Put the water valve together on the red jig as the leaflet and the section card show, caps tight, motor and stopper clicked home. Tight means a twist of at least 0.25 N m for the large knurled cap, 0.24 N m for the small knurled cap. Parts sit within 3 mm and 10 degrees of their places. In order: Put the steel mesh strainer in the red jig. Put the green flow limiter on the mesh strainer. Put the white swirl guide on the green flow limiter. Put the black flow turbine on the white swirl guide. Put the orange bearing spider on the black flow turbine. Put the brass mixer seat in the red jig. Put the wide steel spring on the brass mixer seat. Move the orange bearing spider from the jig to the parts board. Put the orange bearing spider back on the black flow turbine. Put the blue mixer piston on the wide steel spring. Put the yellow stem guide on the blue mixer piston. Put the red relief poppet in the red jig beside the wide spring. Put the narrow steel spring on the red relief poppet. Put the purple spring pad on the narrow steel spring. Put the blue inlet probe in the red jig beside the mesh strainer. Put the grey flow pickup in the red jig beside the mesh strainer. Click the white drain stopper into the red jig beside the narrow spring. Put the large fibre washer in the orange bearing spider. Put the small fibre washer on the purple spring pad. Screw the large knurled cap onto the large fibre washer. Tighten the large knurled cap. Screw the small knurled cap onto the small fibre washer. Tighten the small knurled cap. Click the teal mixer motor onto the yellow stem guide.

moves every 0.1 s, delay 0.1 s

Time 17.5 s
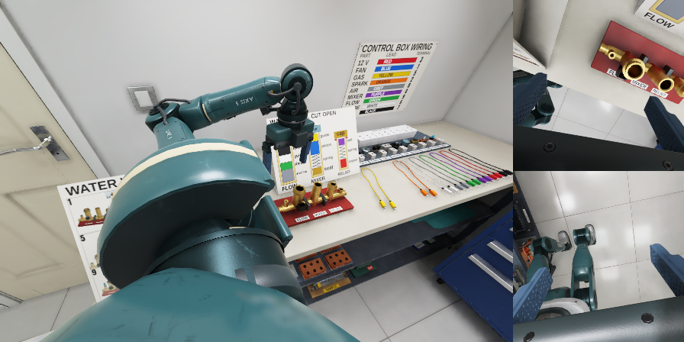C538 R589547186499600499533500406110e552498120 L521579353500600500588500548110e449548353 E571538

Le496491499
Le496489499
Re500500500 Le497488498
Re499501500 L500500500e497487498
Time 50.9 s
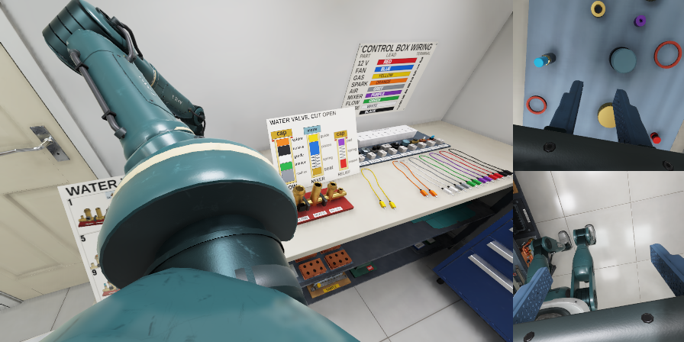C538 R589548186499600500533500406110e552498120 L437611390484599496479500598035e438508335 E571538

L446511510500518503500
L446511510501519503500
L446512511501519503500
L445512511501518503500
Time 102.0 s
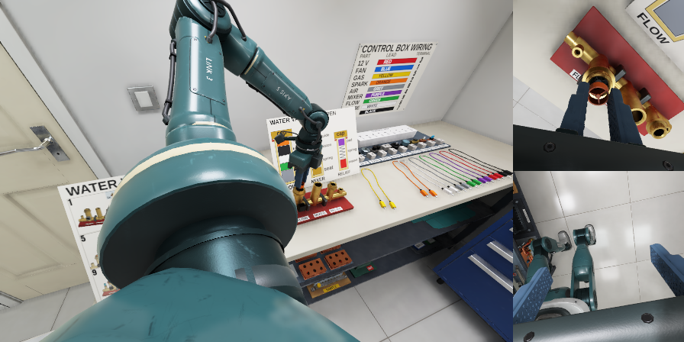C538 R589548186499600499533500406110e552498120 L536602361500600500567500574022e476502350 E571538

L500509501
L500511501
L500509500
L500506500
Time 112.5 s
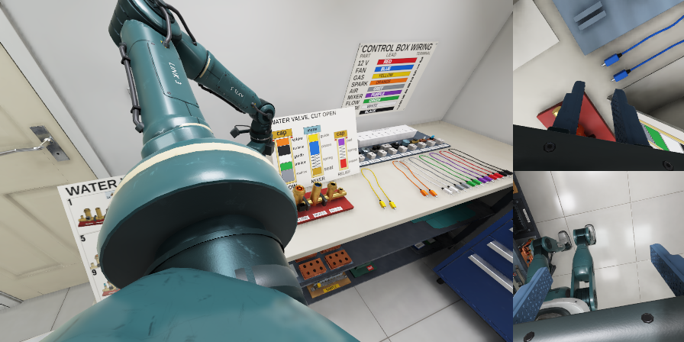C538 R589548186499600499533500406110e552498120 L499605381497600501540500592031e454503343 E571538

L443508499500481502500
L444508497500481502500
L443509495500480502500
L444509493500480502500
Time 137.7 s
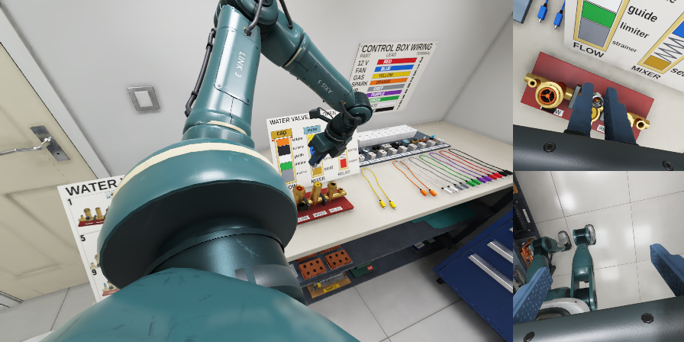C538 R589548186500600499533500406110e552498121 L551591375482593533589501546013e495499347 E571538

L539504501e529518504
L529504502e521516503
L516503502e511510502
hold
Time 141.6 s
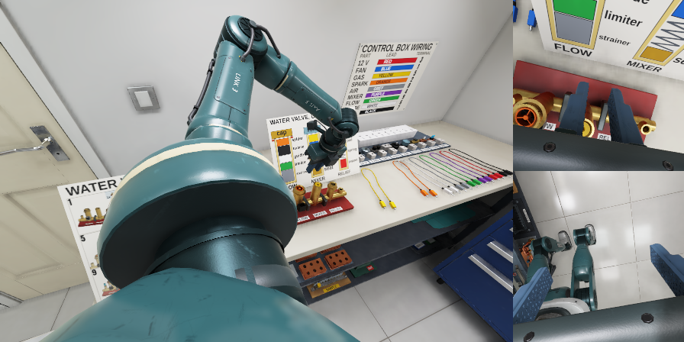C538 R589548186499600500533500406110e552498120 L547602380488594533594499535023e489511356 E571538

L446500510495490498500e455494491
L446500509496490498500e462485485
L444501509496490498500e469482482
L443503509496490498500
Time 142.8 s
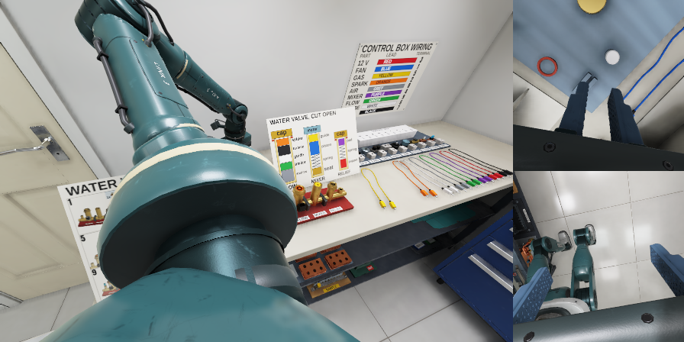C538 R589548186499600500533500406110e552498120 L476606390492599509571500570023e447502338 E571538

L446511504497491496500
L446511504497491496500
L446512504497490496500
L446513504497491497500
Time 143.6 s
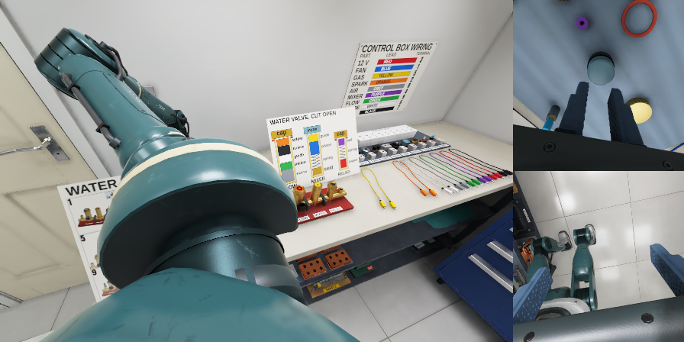C538 R589548186499600500533500406110e552498120 L429616393500600500554500584023e431517332 E571538

L468519502
L481515501
L492508500
hold
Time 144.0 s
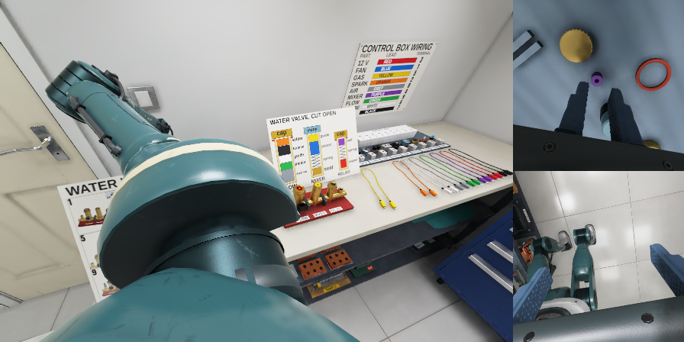C538 R589548186499600500533500406110e552498120 L415624393500600499554500584023e428526333 E571538

hold
hold
L500506500
L500511500
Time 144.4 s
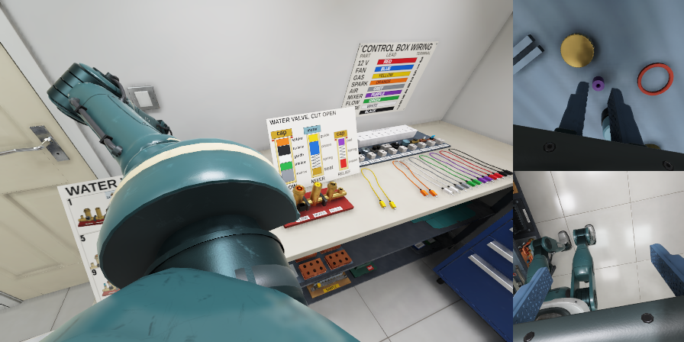C538 R589548186499600499533500406110e552498120 L414624393500600500554500584023e428526333 E571538

L500513500
L500512500
L500508500
L500504500
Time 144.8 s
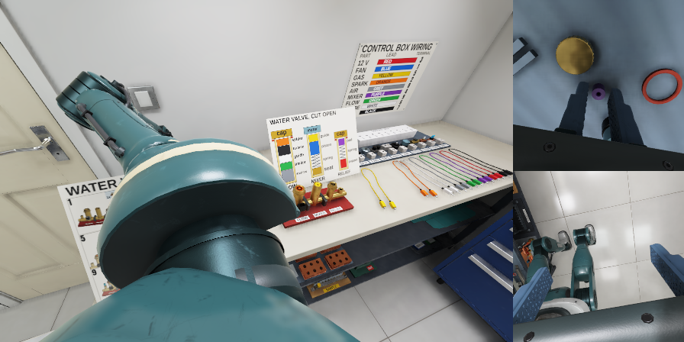C538 R589548186499600499533500406110e552498120 L414630393500600500554500584023e428529334 E571538

hold
hold
L500500500500500500484
hold
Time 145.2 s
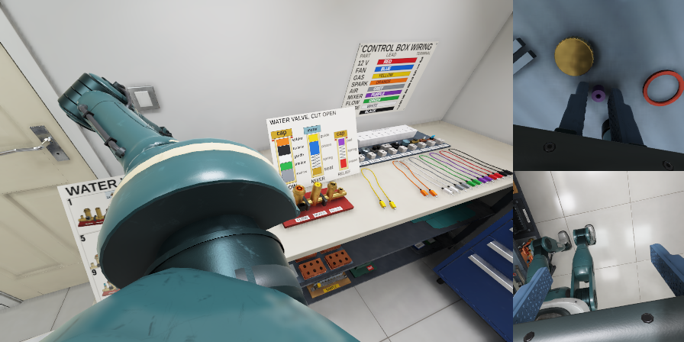C538 R589548186499600499533500406110e552498120 L414630393500600500554500584023e428530335 E571538

hold
hold
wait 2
L500495500
L501489500
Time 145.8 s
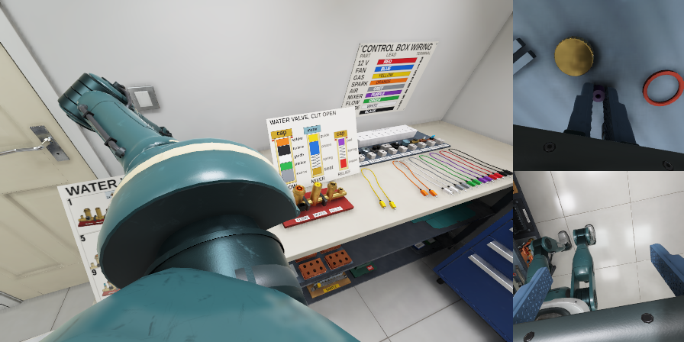C538 R589548186499600499533500406110e552498120 L414630393500600500554500584013e428530335 E571538

L509477496500499500500
L521468492
L535468488500499500500
L546475486500498500500
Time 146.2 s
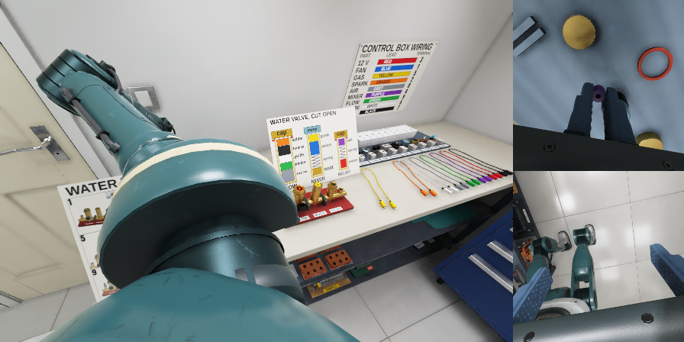C538 R589548186500600499533500406110e552498121 L420620391499600500553500585013e428522332 E571538

L552481487
L554484488499498499500
L555485490499498499500
L556487492e517483504
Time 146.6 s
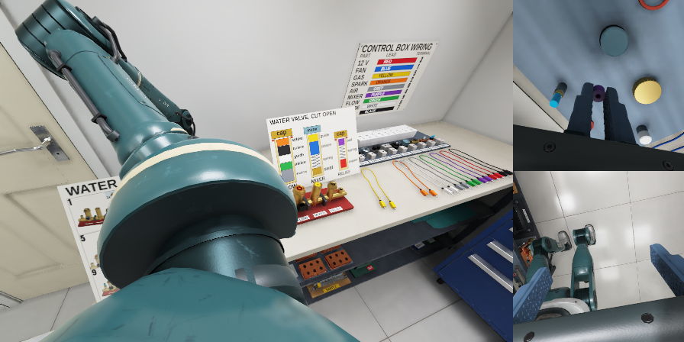C538 R589548186499600499533500406110e552498120 L442612386500600500550500586013e434507330 E571538

L556488493499498500500e518486506
L556489495
L556490496500498500500
L556491496500498500500
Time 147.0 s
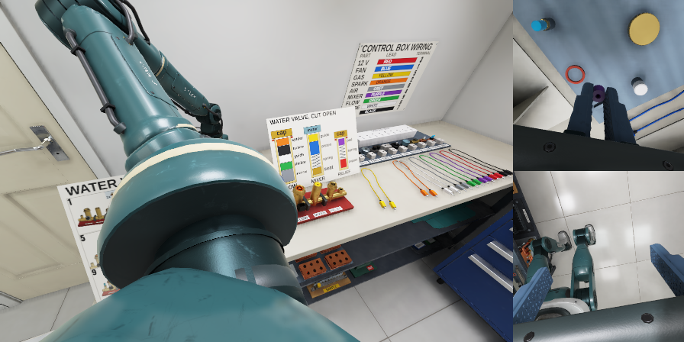C538 R589547186499600499533500406110e552498120 L466607384499600500548500588013e443501333 E571538

L556492496500498500500
L557492497
L557493497500498499500
L557494497
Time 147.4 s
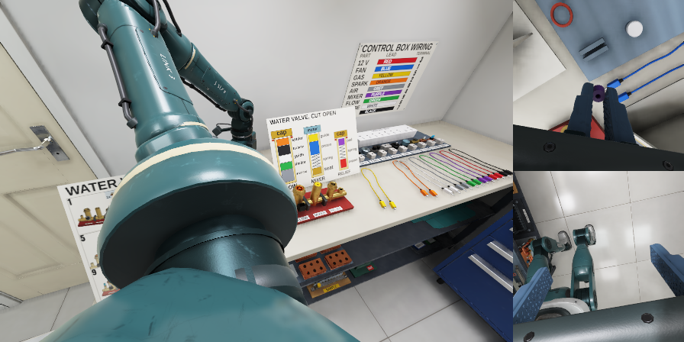C538 R589547186500600499533500406110e552498120 L491603382499600500546500589013e452498338 E571538

L556495497500498500500
L557496497
L558497496500498500500
L558498495
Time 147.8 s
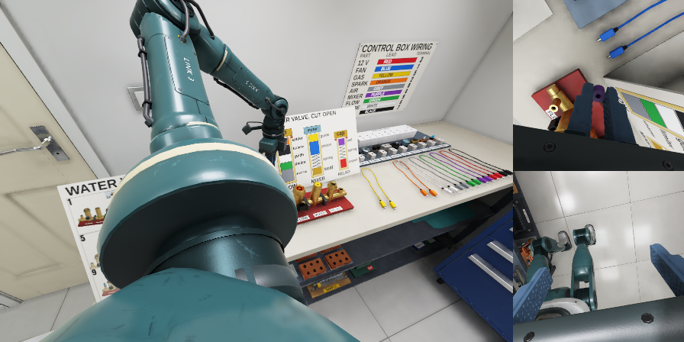C538 R589547186500600499533500406110e552498120 L515601381499600500543500590013e463501346 E571538

L558500494500499499500e534514517
L558501494500498499500e540511513
L557502492e545508509
L557504491501499499500
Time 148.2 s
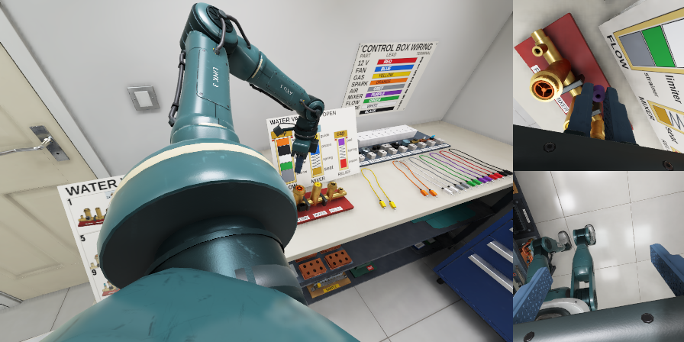C538 R589547186500600499533500406110e552498120 L540602378499600500540501592013e478507353 E571538

L556506489501499499500
L552507488500499499500
L543507489
L531506491
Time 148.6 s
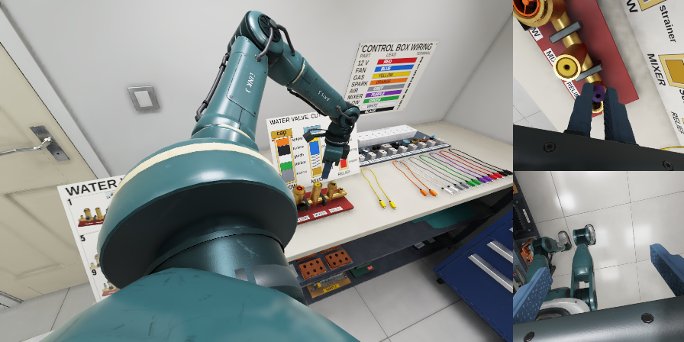C538 R588548186499600499533500406110e552498120 L562605374499600500538500592013e499509353 E571538

L517504495
L506501499
hold
hold
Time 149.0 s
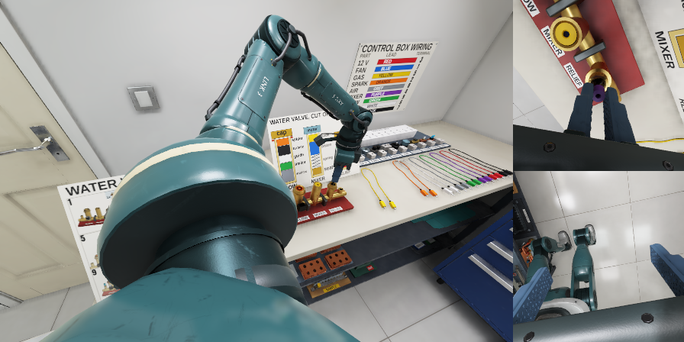C538 R589548186499600499533500406110e552498120 L568606372500600500538500592013e507511352 E571538

L500505500
L499509500
L499509500
L499507500
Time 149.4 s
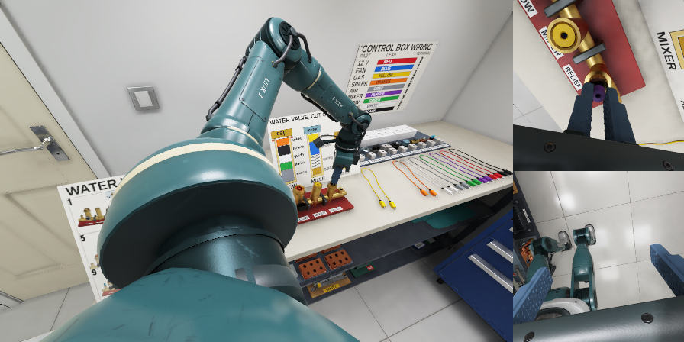C538 R589548186499600499533500406110e552498120 L568608372500600500539500592013e508512352 E571538

L500506500
L500505500
hold
L500501500
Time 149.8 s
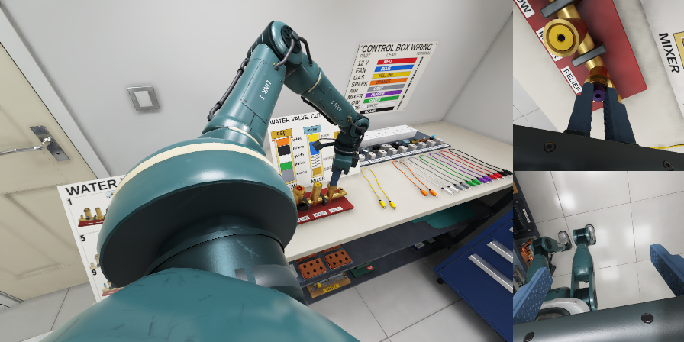C538 R589548186499600499533500406110e552498120 L568611372500600500539500592013e509513353 E571538

hold
hold
L500500500500500500510
hold
hold
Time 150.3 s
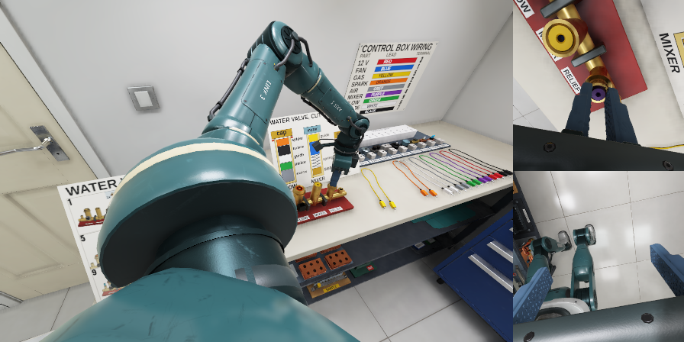C538 R589548186499600499533500406110e552498120 L568611372500600500539500592020e509513353 E571538

hold
L500497500
L500491500
L496481500500497500500
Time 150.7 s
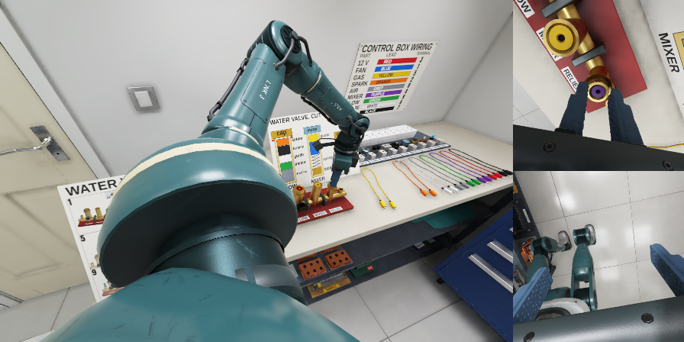C538 R589548186499600499533500406110e552498120 L568610372500600500539500592023e508513353 E571538

L488469500500492501500
L475466504500487501500
L460473511500483502500
L451481517500480502500
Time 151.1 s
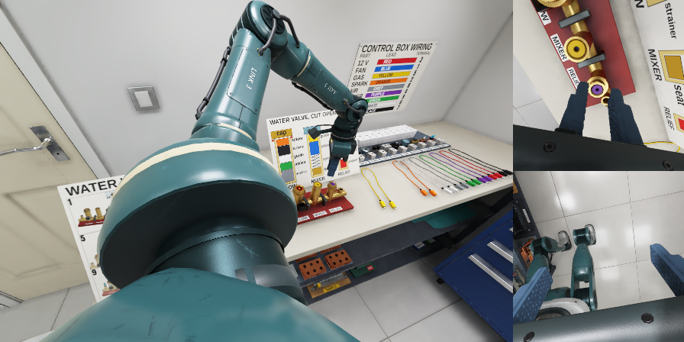C538 R589548186499600500533500406110e552498121 L560598373499600500525500597023e501507352 E571538

L448485521500480502500
L448486522500480502500e461492495
L448487522500480503500e466491492
L447488521500480503500e468491490
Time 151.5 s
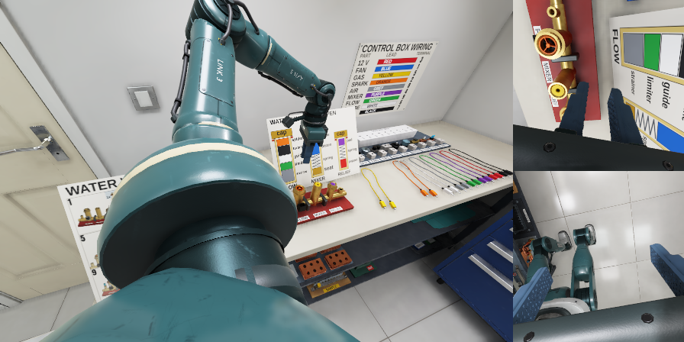C538 R589548186499600499533500406110e552498120 L539591381497600500496500600023e482503351 E571538

L446489520500480502500e470491489
L445490518500480502500e473490487
L444492516499480502500e476490486
L443495513499480503500
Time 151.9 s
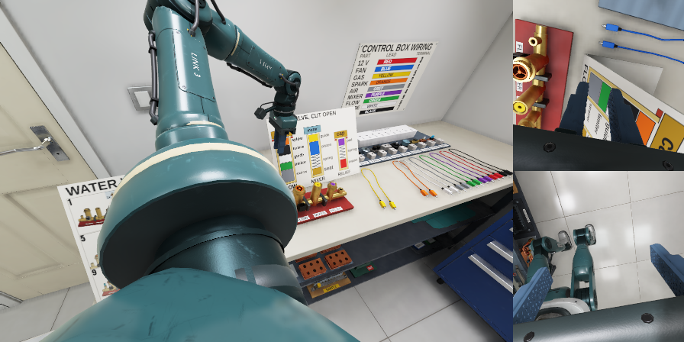C538 R589548186499600500533500406110e552498120 L516587389495600498468500595023e469499346 E571538

L442498509499480503500
L442501505500480502500
L443505500499480502500
L444510495499481502500
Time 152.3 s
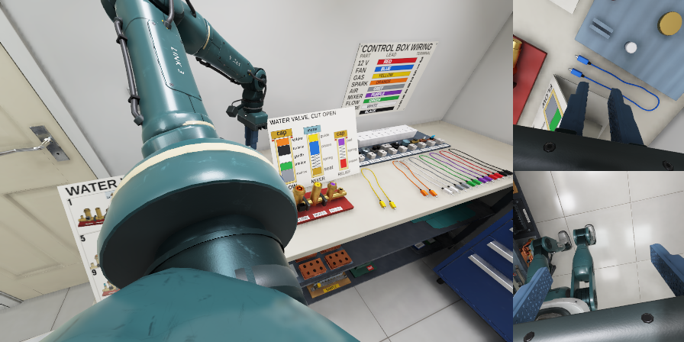C538 R589548186499600499533500406110e552498120 L491586392494600495442500581023e459496340 E571538

L446514491499481502500
L448518486499480501500
L450521482499480501500
L454525478498480502500
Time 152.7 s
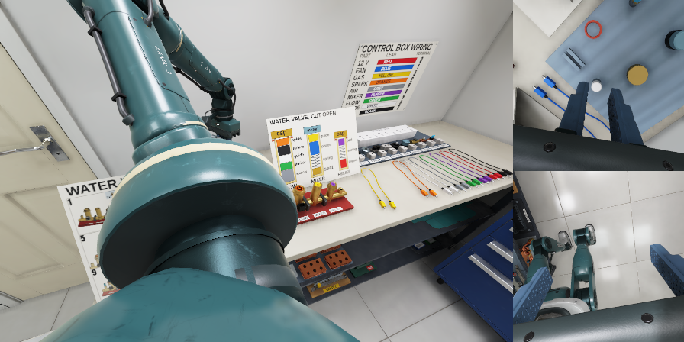C538 R589548186499600500533500406110e552498120 L468593388494600492421500561023e452494334 E571538

L457528475498480502500
L461530472499481501500
L466531471499481501500
L473528474498484501500
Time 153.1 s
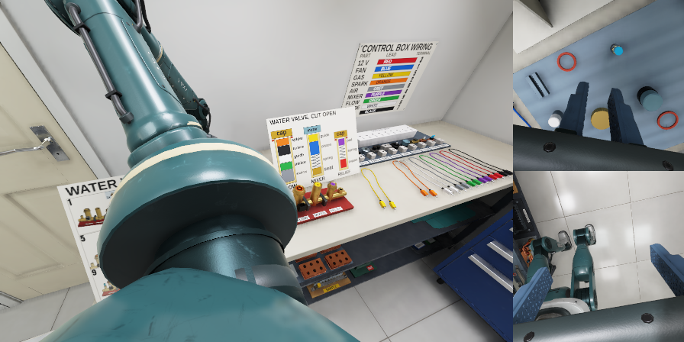C538 R589548186499600499533500406110e552498120 L450605376496599488407500536023e447495331 E571538

L481524479499488501500
L488516487500493500500
L495507494
L499502499
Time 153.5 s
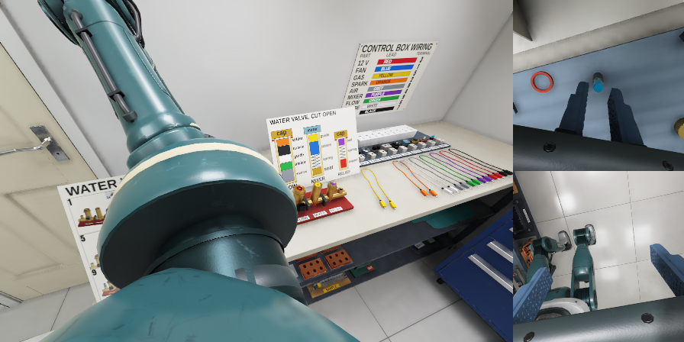C538 R589548186499600499533500406110e552498120 L443614369497599487402500521023e445498332 E571538

hold
hold
L500506500
L500513500
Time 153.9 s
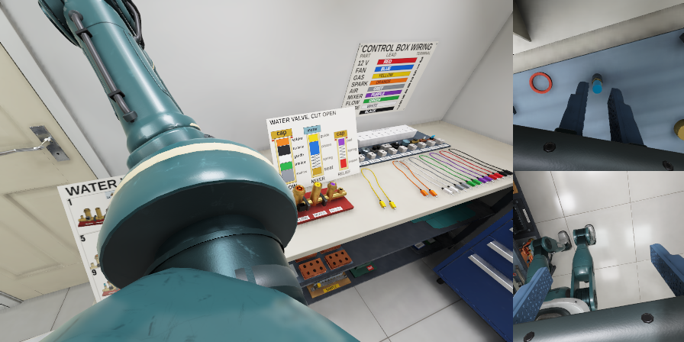C538 R589548186499600499533500406110e552498120 L443614369497599487402500521023e444498332 E571538

L500515501
L500512501
L500510500
L500509500
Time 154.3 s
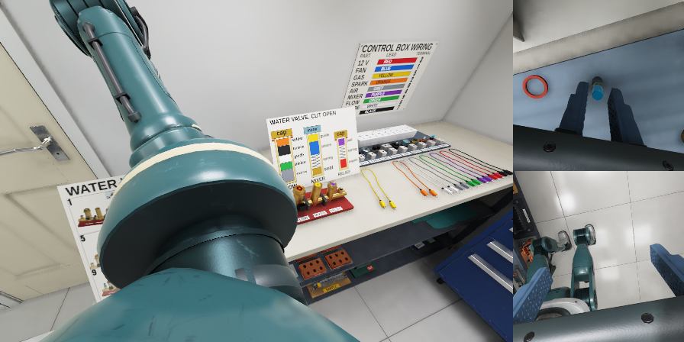C538 R589548186499600499533500406110e552498120 L443620369497599487402500521023e444501335 E571538

L500507500
L500504500
hold
hold
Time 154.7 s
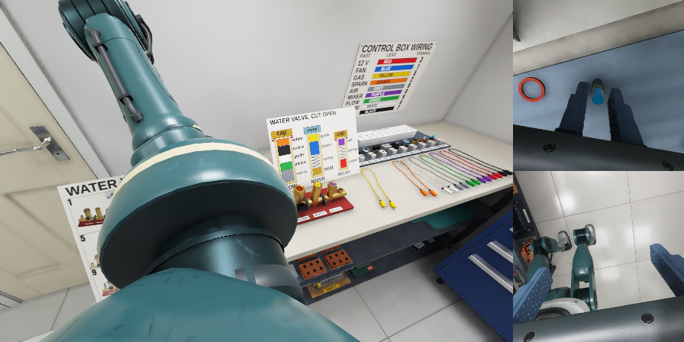C538 R589548186499600499533500406110e552498120 L443622369497599487402500521023e444503337 E571538

L500500500500500500477
hold
hold
hold
hold
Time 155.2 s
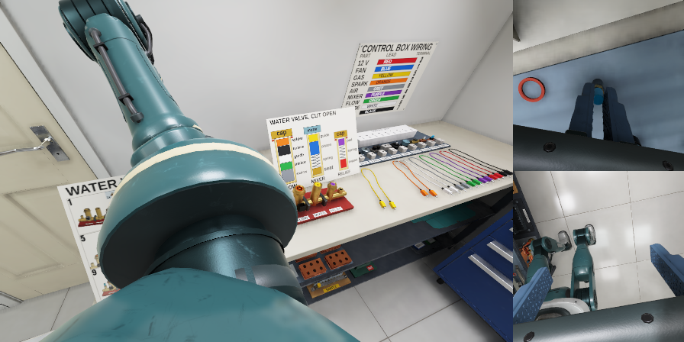C538 R589548186499600499533500406110e552498120 L443622369497599487402500521011e444503337 E571538

hold
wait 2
L500488500
L502476500500501500500
L515475503500505501500
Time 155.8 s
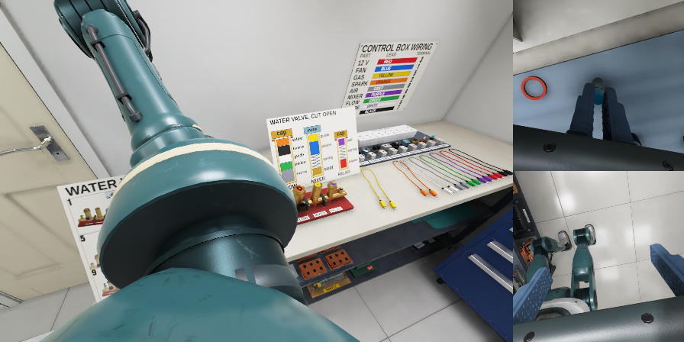C538 R589548186499600499533500406110e552498120 L443619369497599487402500522011e445502336 E571538

L530482507499510500500
L540486511499514500500
L545486513500516500500
L547487512500517500500
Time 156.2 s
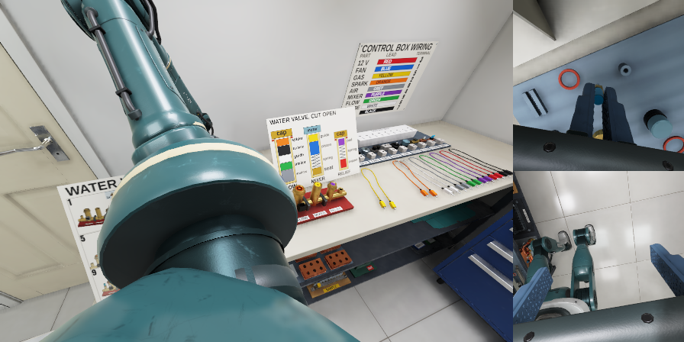C538 R589548186499600499533500406110e552498120 L456611372495599487407500537011e449497335 E571538

L548490511500518500500
L549493509500518499500
L550495505500517499500
L550496499500517500500
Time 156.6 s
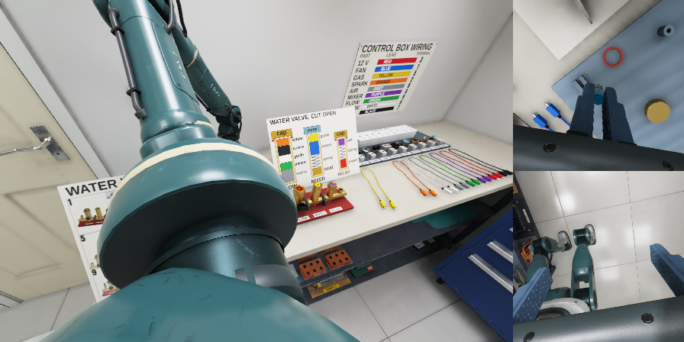C538 R589548186499600499533500406110e552498120 L477607377492599489420500560011e457496339 E571538

L550497493500517500500e514504510
L548498487500517499500
L547499483500517499500
L545499479500518500500
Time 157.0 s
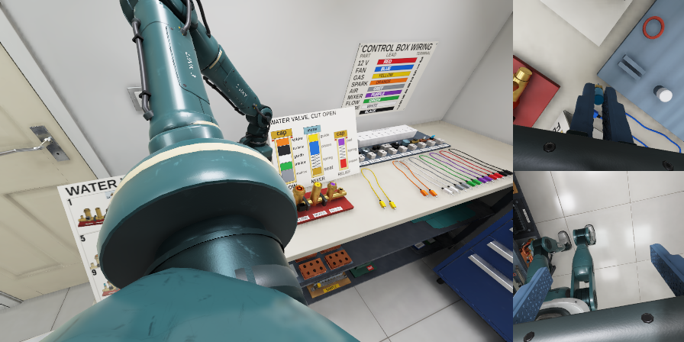C538 R589548186500600499533500406110e552498120 L498606373489599491437500578011e464497343 E571538

L544498477500517500500
L541498476500516500500
L537499477500515499500
L530501480500510499500
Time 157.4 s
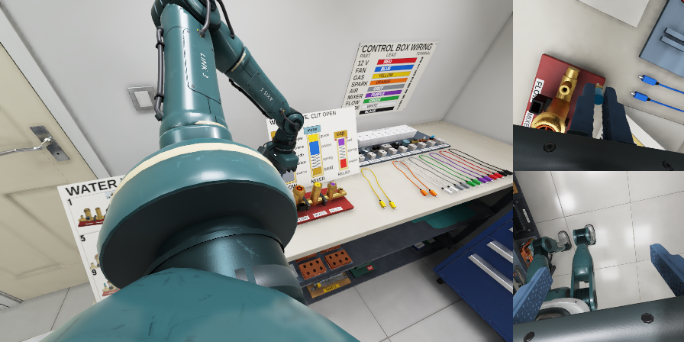C538 R589548186499600499533500406110e552498120 L517606363487599494458499591011e472499347 E571538

L522502485500505499500
L512502492
hold
hold
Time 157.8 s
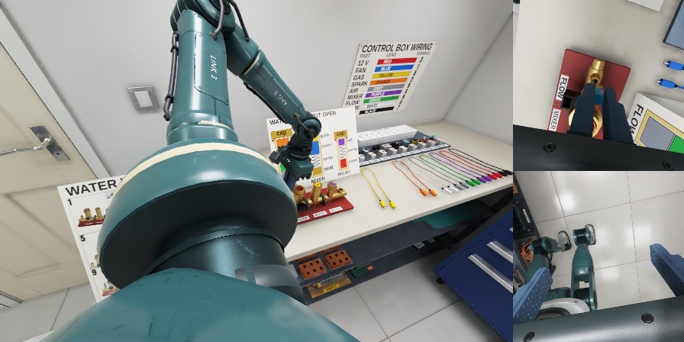C538 R589548186499600499533500406110e552498120 L525606358487599495465500593011e478500349 E571538

hold
hold
L501504499
L501508498
L501510499
